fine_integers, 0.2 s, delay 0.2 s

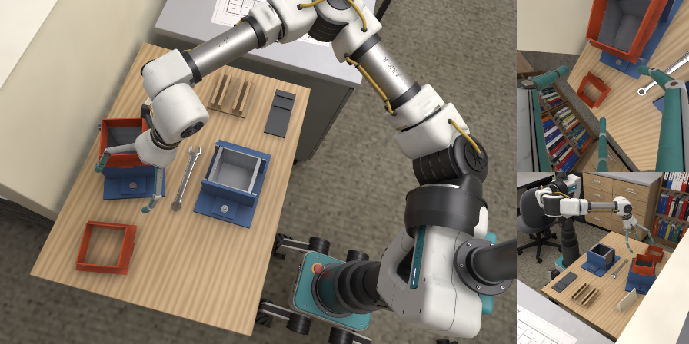R 691 -20 187, 40 27 -87, -87 -17 -46, 146, tips 0 -80 199, 69 40 200, -69 39 199. Base. Camera 398 175 987, 2 -37 -93, -95 -31 10
69130,-1982,18700,-20829,16404,-2143,14573,0,-7950,19948,6855,3976,19986,-6853,3941,19944,0,0,0

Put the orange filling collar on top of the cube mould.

69136,-2089,18680,-20820,16412,-2131,14625,0,-7926,19998,6880,4003,19979,-6913,3950,19960,1695,10210,-5
